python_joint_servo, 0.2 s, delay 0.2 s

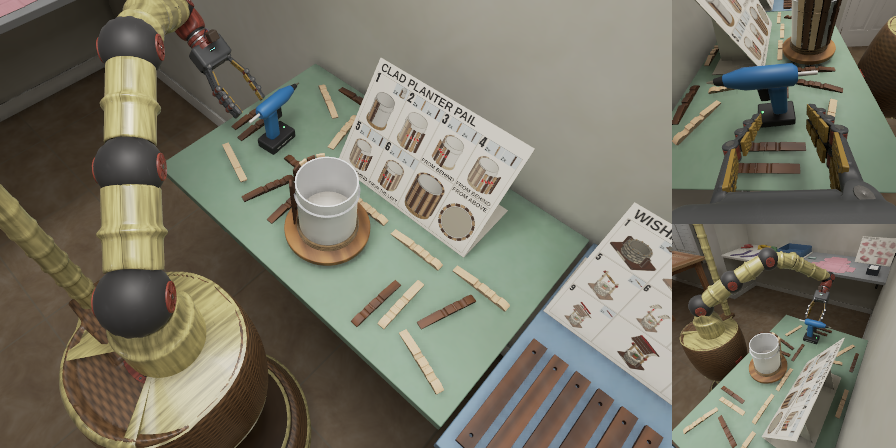R joints -48 61 -4 62 -34 101 -37, 566 377 115, 3 -79 -61, -100 -3 -1, 73. Torso joints 126. Base. Camera 23 -472 1001, 40 38 -83, 69 -72 0
arm.servo_j([-0.846, 1.058, -0.073, 1.089, -0.592, 1.769, -0.652])
arm.gripper.move(0.073)
torso.move(0.126)
base.move(0.000, 0.000, 0.000)

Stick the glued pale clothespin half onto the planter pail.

arm.servo_j([-0.755, 0.659, 0.034, 1.532, -0.196, 1.174, -0.491])
arm.gripper.move(0.036)
